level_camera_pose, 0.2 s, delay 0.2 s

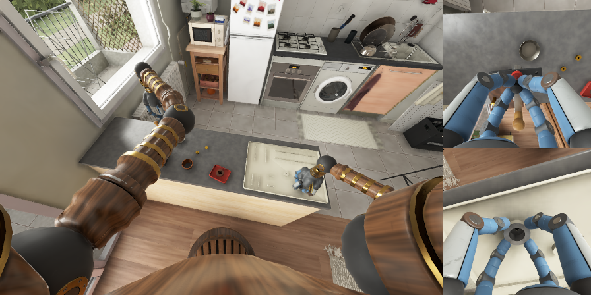R 495 932 344, 0 100 0, -35 0 94, 44, tips 0 -32 179, 32 0 179, 1 32 179, -32 0 179. L -380 693 726, 0 100 -1, 84 0 54, 17, tips 0 17 178, 18 0 178, 0 -20 179, -19 0 179. Base. Camera 1866, 0 83 56, 100 0 0
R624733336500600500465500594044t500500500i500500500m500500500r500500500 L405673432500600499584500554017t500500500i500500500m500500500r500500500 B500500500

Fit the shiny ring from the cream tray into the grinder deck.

R623726336500600500465500594028t500509496i485500494m499486494r516500493 L405673432500600499584501554002t498489494i483497490m495535474r530490480
